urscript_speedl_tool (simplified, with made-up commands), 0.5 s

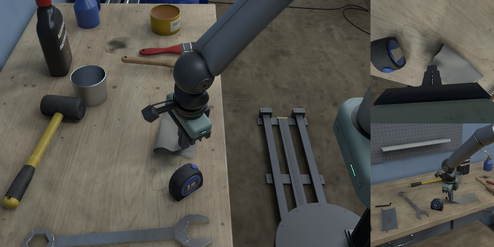R -4 656 595, -9 99 13, -51 -15 84, 2. Camera 1600, 0 71 71, 100 0 0

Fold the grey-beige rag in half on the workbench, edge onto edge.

speedl(in_tool([-0.012, -0.016, 0.006, -0.04, 0.00, -0.04]), a=5)
rq_move(242)
